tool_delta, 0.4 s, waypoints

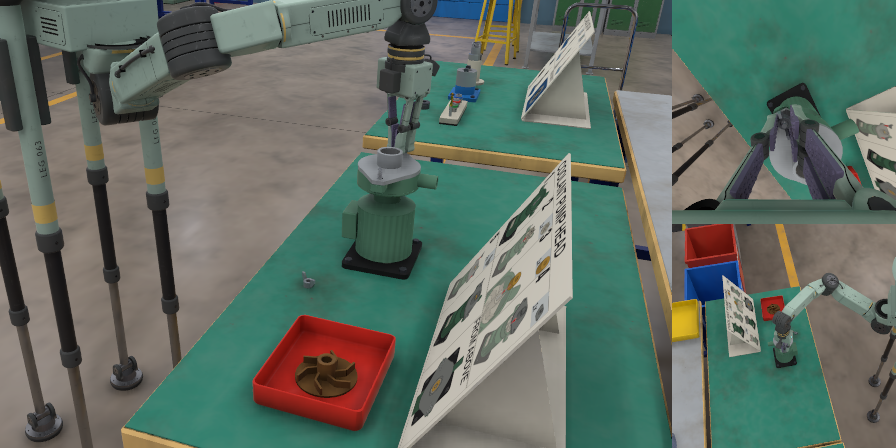R 126 382 1120, 0 100 0, 69 1 -73, 15. Base. Camera 585, 1 44 90, 100 -3 0

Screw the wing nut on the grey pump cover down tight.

R500500500499500502528 B500500500
